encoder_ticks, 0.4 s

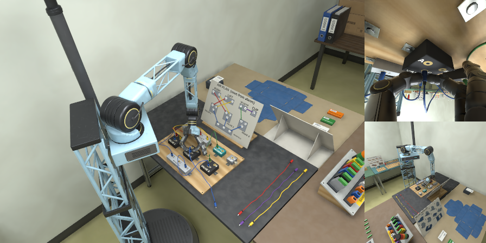R joints -37 81 5 94 -26 48 94, 405 222 59, -33 -58 -74, 87 -50 0, 7, tips 0 -17 157, 30 97 176, 0 13 159, -30 96 176. Torso joints 845. Camera 100 -960 1393, 17 74 -66, 94 -32 -11
1631,2972,2107,3120,1755,2597,3115,7,0,-17,157,30,97,176,0,13,159,-30,96,176,845

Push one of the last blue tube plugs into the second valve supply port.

1632,2973,2107,3120,1755,2598,3114,10,0,-19,157,30,97,176,0,14,159,-30,97,176,845
